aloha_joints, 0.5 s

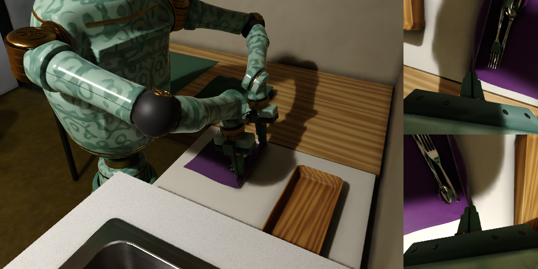R joints 87 -2 -110 87 -138 84 -20, 437 69 828, 22 1 -97, 97 5 22, 2. L joints 74 58 -96 119 77 -84 6, 425 259 827, 21 2 -98, -98 -5 -22, 2. Torso joints 320. Base. Camera 748 -608 1455, -45 69 -56, 83 55 0
[1.299, 1.014, -1.680, 2.081, 1.349, -1.458, 0.107, 0.02, 1.523, -0.037, -1.919, 1.512, -2.407, 1.464, -0.349, 0.02, 0.320, 0.000, 0.000, 0.000]

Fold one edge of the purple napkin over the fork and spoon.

[1.117, 1.125, -1.745, 2.368, 0.837, -1.507, 0.419, 0.01, 1.583, -0.131, -2.109, 1.786, -2.722, 1.566, 0.087, 0.01, 0.319, 0.000, 0.000, 0.000]
